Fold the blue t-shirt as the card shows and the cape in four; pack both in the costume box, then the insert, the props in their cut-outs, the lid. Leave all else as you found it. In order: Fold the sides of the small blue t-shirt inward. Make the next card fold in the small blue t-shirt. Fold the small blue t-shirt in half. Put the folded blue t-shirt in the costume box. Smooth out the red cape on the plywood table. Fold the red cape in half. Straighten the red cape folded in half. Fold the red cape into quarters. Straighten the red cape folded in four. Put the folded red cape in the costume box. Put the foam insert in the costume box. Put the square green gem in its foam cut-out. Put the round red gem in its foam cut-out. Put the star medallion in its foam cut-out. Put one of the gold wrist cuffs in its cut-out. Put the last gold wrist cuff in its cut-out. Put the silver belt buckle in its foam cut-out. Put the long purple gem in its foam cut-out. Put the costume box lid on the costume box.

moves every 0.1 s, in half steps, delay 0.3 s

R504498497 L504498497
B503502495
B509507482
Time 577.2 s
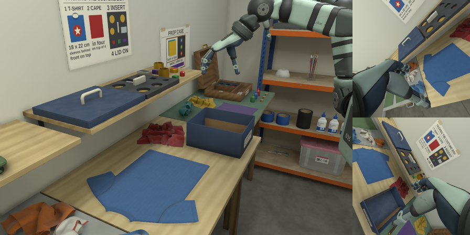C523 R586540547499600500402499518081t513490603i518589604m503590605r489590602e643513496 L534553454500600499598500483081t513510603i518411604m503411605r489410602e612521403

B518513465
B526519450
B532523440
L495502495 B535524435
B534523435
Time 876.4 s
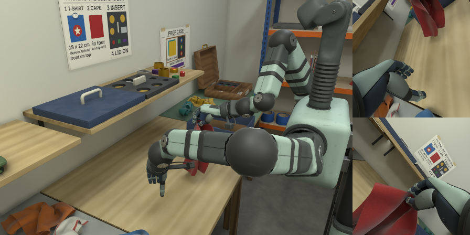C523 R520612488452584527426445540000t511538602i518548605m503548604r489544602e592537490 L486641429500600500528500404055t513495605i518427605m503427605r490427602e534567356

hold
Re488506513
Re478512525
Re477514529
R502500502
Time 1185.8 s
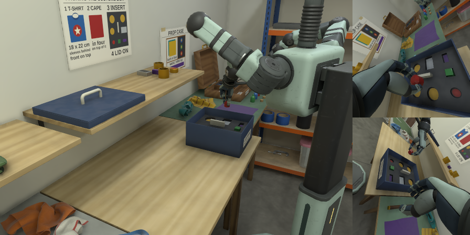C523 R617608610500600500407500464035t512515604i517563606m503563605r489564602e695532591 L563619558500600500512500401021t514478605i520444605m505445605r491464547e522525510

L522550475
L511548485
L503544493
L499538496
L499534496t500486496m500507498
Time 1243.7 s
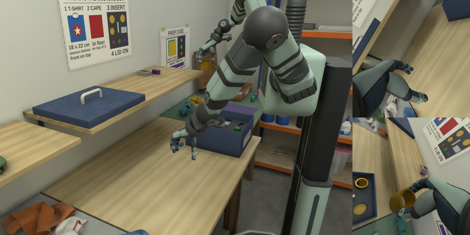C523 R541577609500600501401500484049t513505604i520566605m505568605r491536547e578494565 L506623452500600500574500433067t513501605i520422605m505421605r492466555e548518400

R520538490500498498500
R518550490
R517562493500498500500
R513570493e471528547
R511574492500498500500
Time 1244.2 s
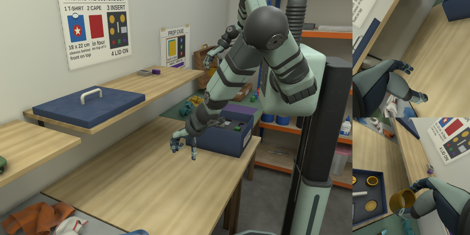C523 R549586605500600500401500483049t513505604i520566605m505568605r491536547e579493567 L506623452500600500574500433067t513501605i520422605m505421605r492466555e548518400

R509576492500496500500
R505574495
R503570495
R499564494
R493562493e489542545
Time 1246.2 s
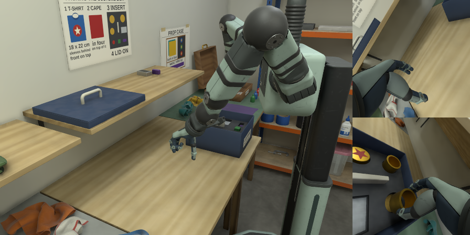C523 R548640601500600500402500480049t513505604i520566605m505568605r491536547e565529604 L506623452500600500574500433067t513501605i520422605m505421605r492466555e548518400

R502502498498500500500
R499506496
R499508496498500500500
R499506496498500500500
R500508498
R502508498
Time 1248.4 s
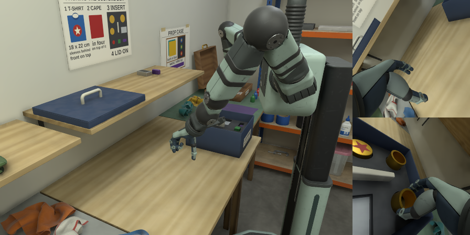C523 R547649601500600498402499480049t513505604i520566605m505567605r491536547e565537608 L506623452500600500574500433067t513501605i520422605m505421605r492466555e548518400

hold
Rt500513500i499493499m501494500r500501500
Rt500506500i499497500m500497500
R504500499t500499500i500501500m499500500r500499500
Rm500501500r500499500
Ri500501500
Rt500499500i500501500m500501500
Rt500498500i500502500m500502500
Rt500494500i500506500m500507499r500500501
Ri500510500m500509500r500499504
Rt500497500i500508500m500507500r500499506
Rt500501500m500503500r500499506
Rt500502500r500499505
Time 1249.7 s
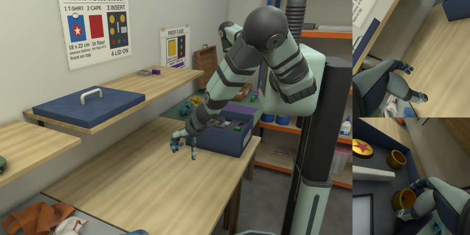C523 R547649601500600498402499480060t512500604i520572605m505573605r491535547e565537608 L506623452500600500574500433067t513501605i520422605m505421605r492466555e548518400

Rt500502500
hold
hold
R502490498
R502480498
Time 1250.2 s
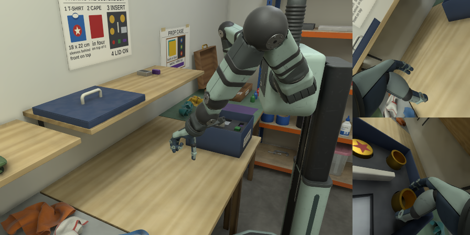C523 R547649601500600498402499480066t513500604i520578605m505578605r491533555e565537608 L506623452500600500574500433067t513501605i520422605m505421605r492466555e548518400

R502470500
R502462500
R502456498
R502460500
R502476500
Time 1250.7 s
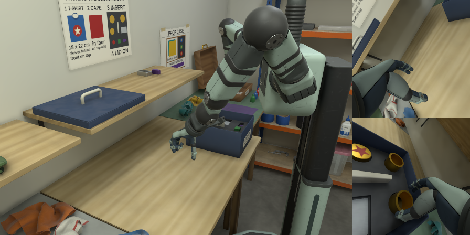C523 R547643601500600498402499480065t513500604i520578605m505578605r491533555e565532605 L506623452500600500574500433067t513501605i520422605m505421605r492466555e548518400

hold
R502498500
hold
Rt500501500
R502496498
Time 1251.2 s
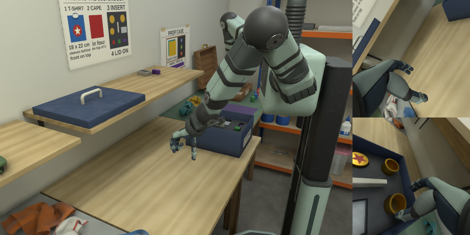C523 R547637601500600498402499480065t513500604i520578605m505578605r491533555e566527603 L506623452500600500574500433067t513501605i520422605m505421605r492466555e548518400

R504494497
R506488499
R506482501
R509478502502498500500
R509472502
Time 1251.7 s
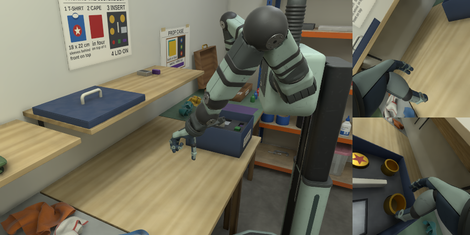C523 R548636601500600498402499480065t513501604i520578605m505578605r491533555e566525602 L506623452500600500574500433067t513501605i520422605m505421605r492466555e548518400

R510466500
R512460500
R511454502500498500500
R511450504502498500500
R511444504502498500500
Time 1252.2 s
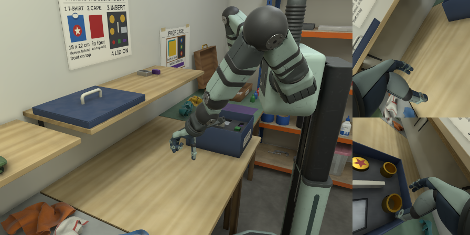C523 R549629601500600498402500479065t513501604i520578605m505578605r491533555e567520599 L506623452500600500574500433067t513501605i520422605m505421605r492466555e548518400

R509438502502498500500
R507432503502496500500
R507428503
R503422505500496500500
R499418506e517462442
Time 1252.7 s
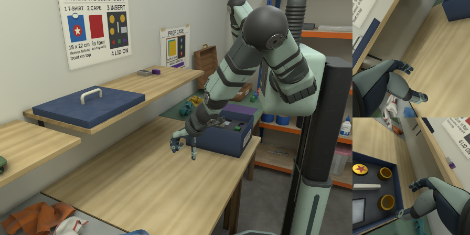C523 R552612602500600500403500477065t513501604i520578605m505578605r491533555e572506587 L506623452500600500574500433067t513501605i520422605m505421605r492466555e548518400

R497418507500496500500e498474441
R495420507500496500500e498482449
R491430508500496498500
R489442508500496500500i500499500m500499500
R486454509502492502500
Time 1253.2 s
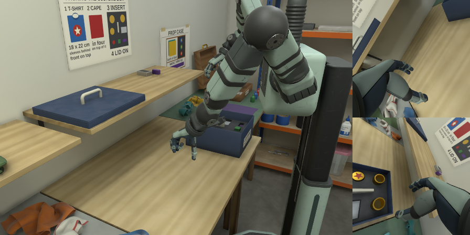C523 R551590604500600500403500474065t513501604i520578605m505578605r491533555e576496571 L506623452500600500574500433067t513501605i520422605m505421605r492466555e548518400

R478466511505488503500
R462472512507486505500
R446474513509484504500
R433476513509484504500
R426480515509484506500
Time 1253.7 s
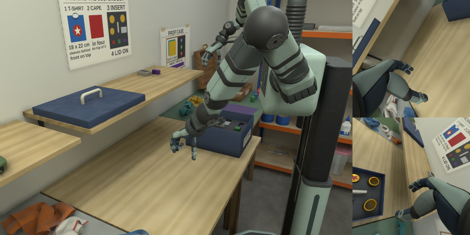C523 R546579606499600503406500467064t513501604i520577605m505577605r491533555e579494567 L506623452500600500574500433067t513501605i520422605m505421605r492466555e548518400

R422484516509484506500
R419486514509484504500
R421488512509484504500
R424492509509486506500t500501500
R430496506507486507500
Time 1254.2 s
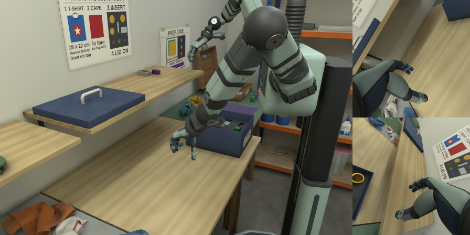C523 R523573611494599512413500451064t513501604i520577605m505577605r491533555e573497571 L506623452500600500574500433067t513501605i520422605m505421605r492466555e548518400

R435500503505486505500
R435500501503486504500
R434500499503486505500
R434500495503486505500
R433502493503486505500
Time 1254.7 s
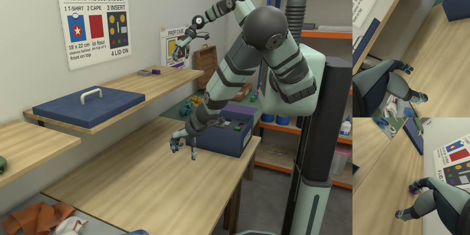C523 R503572613488598516420500440063t513502604i520577605m505577605r491533555e566504578 L506623452500600500574500433067t513501605i520422605m505421605r492466555e548518400

R433504491505486505500
R434504489505488503500
R436506486503488504500
R438508486503488504500
R444508487503488504500
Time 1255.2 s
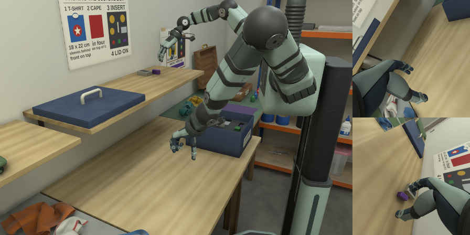C523 R483573611483597518429500430063t513502604i520577605m505577605r491533555e559515585 L506623452500600500574500433067t513501605i520422605m505421605r492466555e548518400

R451508488503490505500
R457508488503492505500
R463508487503492504500
R469506488501494504500
R475506489500494502500
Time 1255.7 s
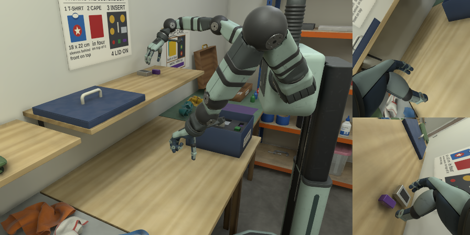C523 R467575608478596518436500423063t513502604i520577605m505577605r491533555e551533593 L506623452500600500574500433067t513501605i520422605m505421605r492466555e548518400

R480504490
R486504491500496502500
R493502493
R499502496
R502500498
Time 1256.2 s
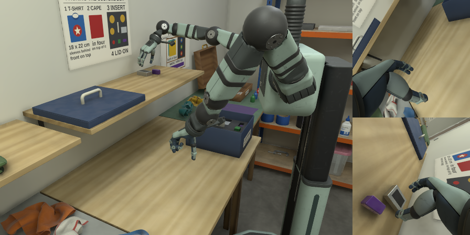C523 R460577606476595518440500420063t513502604i520577605m505577605r491533555e547543592 L506623452500600500574500433067t513501605i520422605m505421605r492466555e548518400

hold
hold
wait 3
R507500496
hold
R507498496
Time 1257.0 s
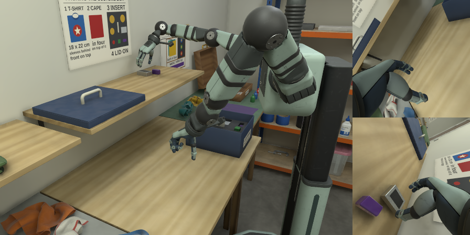C523 R459578606476595518441500420063t513502604i520577605m505577605r491533555e546544591 L506623452500600500574500433067t513501605i520422605m505421605r492466555e548518400

hold
hold
hold
R506500499
R506502499
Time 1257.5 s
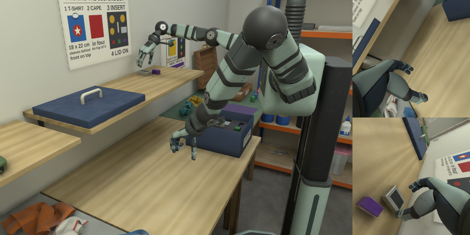C523 R459578605476595518441500420063t513502604i520577605m505577605r491533555e547544592 L506623452500600500574500433067t513501605i520422605m505421605r492466555e548518400

R508506498502498502500
R508508498
R508508500
R508510498
R506512499
R506510499
R505510497
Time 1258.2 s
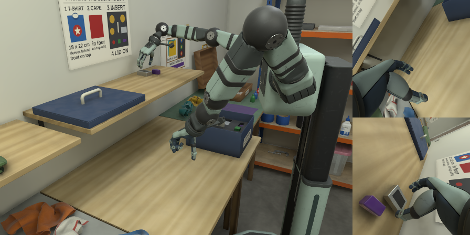C523 R460580606475595518441500419063t513502604i520577605m505577605r491533555e547544592 L506623452500600500574500433067t513501605i520422605m505421605r492466555e548518400

R505510497
R505512497
R504510497
R504510499
R506510499
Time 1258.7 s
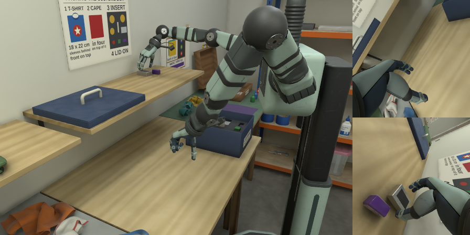C523 R460583606475595519441500419063t513502604i520577605m505577605r491533555e547545592 L506623452500600500574500433067t513501605i520422605m505421605r492466555e548518400

R506510499
R505508497e496514499
R505506497
hold
hold
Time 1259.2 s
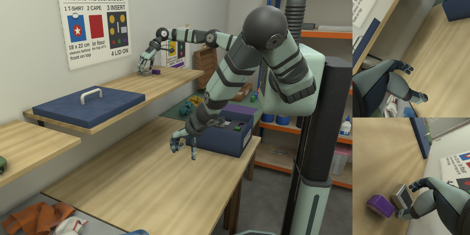C523 R460586606475595518441500419063t513502604i520577605m505577605r491533555e547546593 L506623452500600500574500433067t513501605i520422605m505421605r492466555e548518400

hold
Rt500504500i500498500m500497500
Rt500506500i500496500m500495500
Ri500495500m500495500
Rt500505500i500496500m500495500
Rt500505500i500495500m500495500
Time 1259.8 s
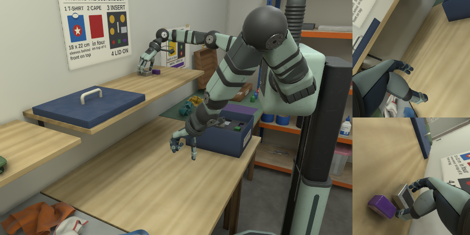C523 R460587606475595519441500419060t513504604i520576605m505576605r491533555e546547593 L506623452500600500574500433067t513501605i520422605m505421605r492466555e548518400

Rt500505500i500495500m500495500
Rt500505500i500495500m500495500
Rt500504500i500495500m500495500
Rt500504500i500495500m500495500
Rt499500500i500499500m500499500
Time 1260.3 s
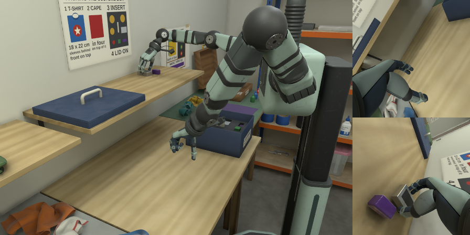C523 R460587606475595519441500419045t513511604i520568605m505568605r491533555e546547593 L506623452500600500574500433067t513501605i520422605m505421605r492466555e548518400

Rt500506499i500498499m500498499r500500499
Rt501513498i499496499m500496498r500500498
Rt501516497i499494499m500494498r500500497
Rt501514498m500493499
Rt501514498i500492499m500492499r500500498
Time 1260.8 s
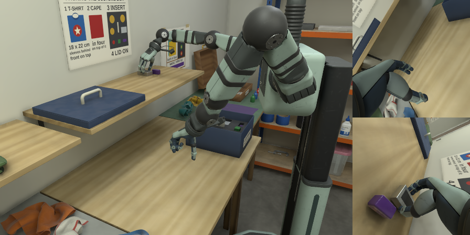C523 R460587606475595519441500419041t513512604i520566605m505566605r491533555e546547593 L506623452500600500574500433067t513501605i520422605m505421605r492466555e548518400

Rr500500498
Rr500500498
Rt500509499i499496500m500496499r500500499
Rt500502500i499500500m500499500r500500501
Rt500500499i500501500m500501500
Rt500499500i500501500m500501500
Ri500501500m500501500
Rt500499500i500501500m500501500
Rt500497500i500503500m500503500
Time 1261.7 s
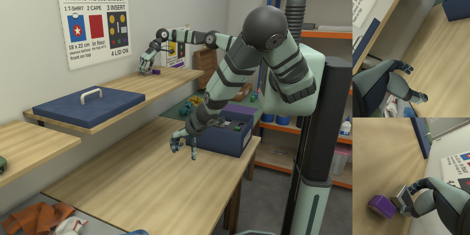C523 R460587606475595519441500419043t513512604i520567605m505567605r491533552e546547593 L506623452500600500574500433067t513501605i520422605m505421605r492466555e548518400

Rm500503500
Rr500500501
Rr500500502
R505500497r500500503
R505502497
R505504497
Rr500500501
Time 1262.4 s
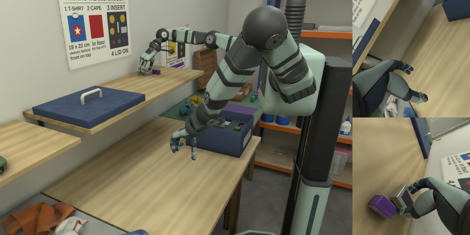C523 R460587606475595519441500419049t513509604i520570605m505570605r491533553e546547593 L506623452500600500574500433067t513501605i520422605m505421605r492466555e548518400

R504502499
hold
hold
R505498497
hold
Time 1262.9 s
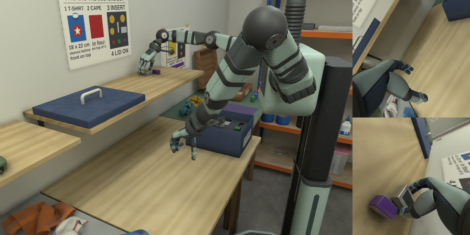C523 R459588606475595519441500419049t513508604i520570605m505570605r491533555e546548593 L506623452500600500574500433067t513501605i520422605m505421605r492466555e548518400

R505498497
Rt500503500i500497500m500497500
Rt500506500i500495500m500495500
Ri500495500m500495500
Rt500505500i500495500m500495500
Rt500502500i500499500m500499500
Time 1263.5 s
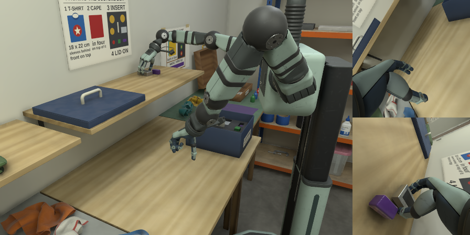C523 R460588606475595519441500419048t513509604i520569605m505569605r491533555e546547593 L506623452500600500574500433067t513501605i520422605m505421605r492466555e548518400

Rt500508500i500497500m500497499r500501499
Rt501514498i499495499m500495498r500500497
Rt501515498i499494499m500493498
Rt501515497i499492499m500492498r500500498
Rr500500498
Rr500500498
Rr500500498
hold
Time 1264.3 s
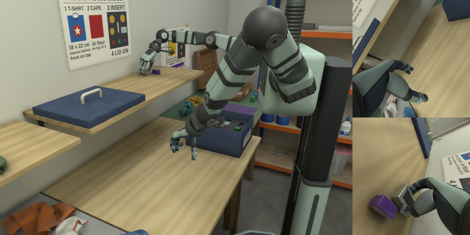C523 R460588606475595519441500419039t513514604i520565605m505565605r491534552e546547593 L506623452500600500574500433067t513501605i520422605m505421605r492466555e548518400

Rr500501498e500498498
Re505474497
Re508464498
Rr500501498e510464498
Re510472500
Re509480502
Re509486502
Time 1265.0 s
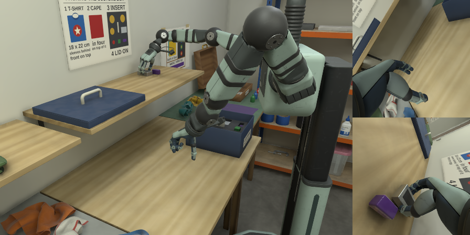C523 R460588606475595518441500419039t513513604i520565605m506565605r491535549e548542592 L506623452500600500574500433067t513501605i520422605m505421605r492466555e548518400

hold
Re505496505
hold
R504498499
Re501504504
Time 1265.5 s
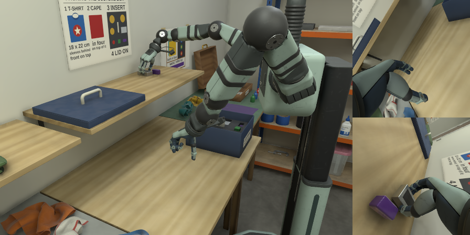C523 R460588606475595519441500419039t513513604i520565605m506565605r491536547e551535593 L506623452500600500574500433067t513501605i520422605m505421605r492466555e548518400

hold
hold
Re494514499
hold
R504496499e491512496
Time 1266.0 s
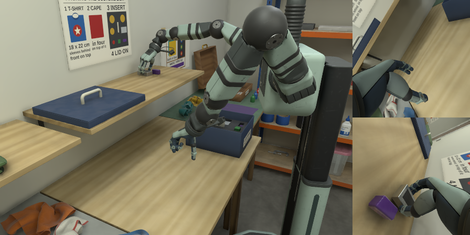C523 R460588606475595518441500419039t513513604i520565605m506565605r491536547e552535595 L506623452500600500574500433067t513501605i520422605m505421605r492466555e548518400

R504490499e491508494
R504486497
R505478497
R505468497
R507462496
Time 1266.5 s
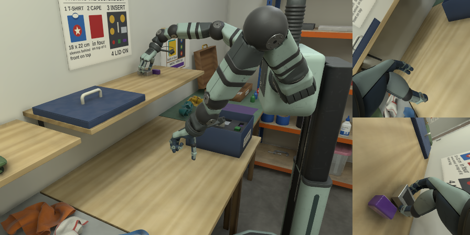C523 R460587606475595518441500419039t513513604i520565605m506565605r491536547e552536595 L506623452500600500574500433067t513501605i520422605m505421605r492466555e548518400

R509466494500504500500
R511478492500508500500
R512490489500514500500
R516494487500518500500
R521494483500520500500
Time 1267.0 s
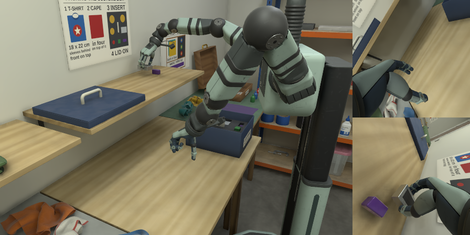C523 R461579605475595519440500420039t513513604i520565605m506565605r491536547e554531594 L506623452500600500574500433067t513501605i520422605m505421605r492466555e548518400

R525494481500522500500
R526494476500522500500
R529496472500522500500
R532496469500520500500
R536496466500520500500
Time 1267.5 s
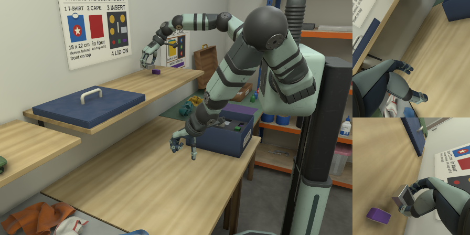C523 R465578601479595523426500432039t513513604i520565605m506565605r491536547e562525598 L506623452500600500574500433067t513501605i520422605m505421605r492466555e548518400

R540496463500522500500e525488511
R541498461500522500500
R545498458500520500500
R550496453500520500500
R553496450500522498500
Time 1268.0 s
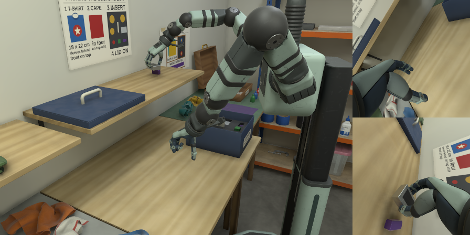C523 R474577592484595527414500449039t513513604i520565605m506565605r491536547e571520602 L506623452500600500574500433067t513501605i520422605m505421605r492466555e548518400

R555498448500522498500
R556498446500520500500
R558500443500520500500e505482485
R555500448500518498500e499486484
R550498453500516498500e496482480
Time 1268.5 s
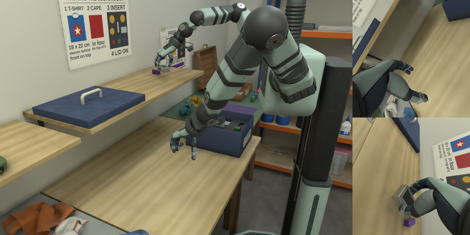C523 R488577579490595529406500467039t513513604i520565605m506565605r491536547e577515600 L506623452500600500574500433067t513501605i520422605m505421605r492466555e548518400

R543498461500514500500
R536500468500510500500
R528500476500508498500
R519498484
R511498494500502500500
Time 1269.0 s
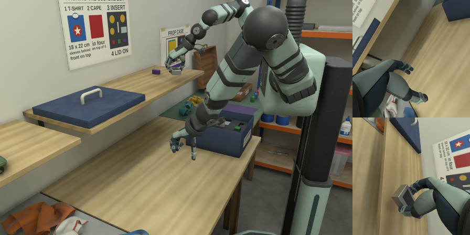C523 R501577566494595531402500482039t513513604i520565605m506565605r491536547e577510596 L506623452500600500574500433067t513501605i520422605m505421605r492466555e548518400

R506500499500502500500
hold
hold
R502498500
hold
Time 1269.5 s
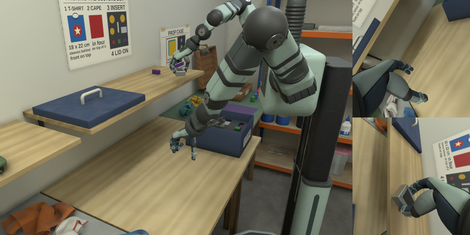C523 R504577563496595531401501485039t513513604i520565605m506565605r491536547e577508594 L506623452500600500574500433067t513501605i520422605m505421605r492466555e548518400

hold
R500498502
hold
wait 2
B500500497
B498500486
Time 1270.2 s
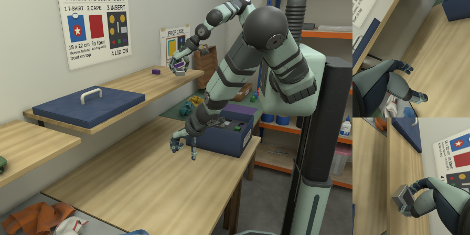C523 R503577563496595531401501485039t513513604i520565605m506565605r491536547e577508594 L506623452500600500574500433067t513501605i520422605m505421605r492466555e548518400

B496501471
B495501457
B494501446
B493501437
B492501431
